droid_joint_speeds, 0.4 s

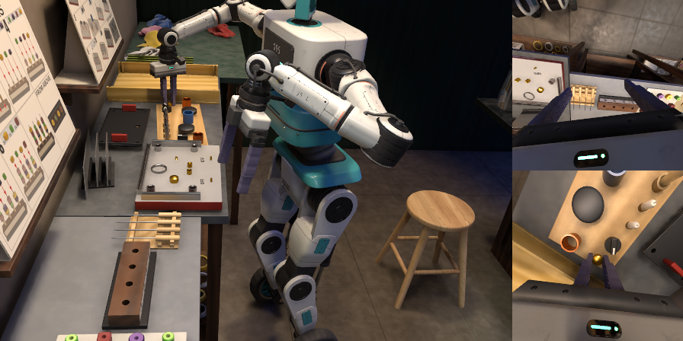R joints 55 91 -72 103 87 -73 89, 352 -509 21, 1 0 -100, 97 23 1, 24. L joints 71 77 -49 123 90 -102 44, 396 351 212, 21 0 -98, 0 100 0, 128. Torso joints 395. Base. Camera 746 1279 806, -35 -79 -51, -93 37 7

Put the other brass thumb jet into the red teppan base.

[0.04, 0.05, 0.05, 0.06, 0.03, -0.08, 0.01, 1.00, 0.00, 0.00, 0.00, 0.00, 0.00, 0.00, 0.00, 0.00, 0.000, 0.000, 0.000, 0.000]
